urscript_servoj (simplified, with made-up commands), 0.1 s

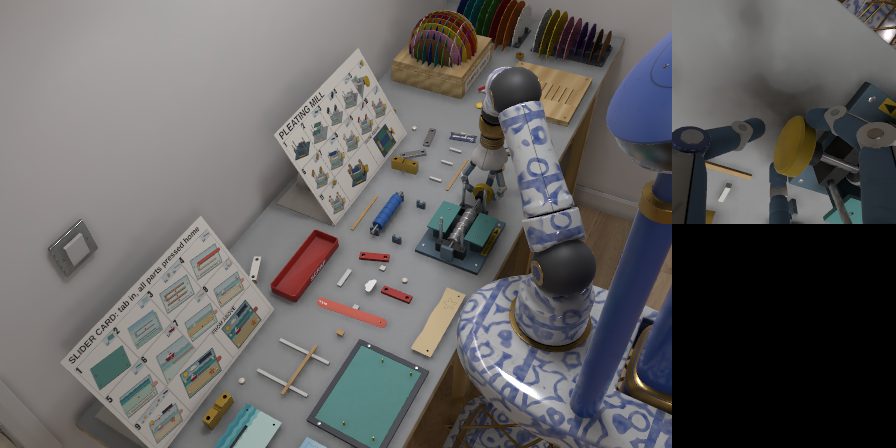R joints 43 48 -15 93 20 46 -159, 360 -384 45, 0 9 -100, -1 100 9, 50, tips 0 -28 144, 33 12 145, -33 12 145. Torso joints 579. Base. Camera -65 815 1290, 42 -54 -73, -84 -53 -9
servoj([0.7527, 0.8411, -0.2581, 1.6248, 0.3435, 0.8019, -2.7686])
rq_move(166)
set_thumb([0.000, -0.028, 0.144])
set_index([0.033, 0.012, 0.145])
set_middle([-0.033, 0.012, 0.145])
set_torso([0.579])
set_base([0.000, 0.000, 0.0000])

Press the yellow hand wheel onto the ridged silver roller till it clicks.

servoj([0.7431, 0.8300, -0.2591, 1.6459, 0.3430, 0.7882, -2.7602])
rq_move(194)
set_thumb([0.000, -0.028, 0.143])
set_index([0.020, 0.011, 0.142])
set_middle([-0.020, 0.011, 0.142])
set_base([0.000, 0.000, -0.0004])
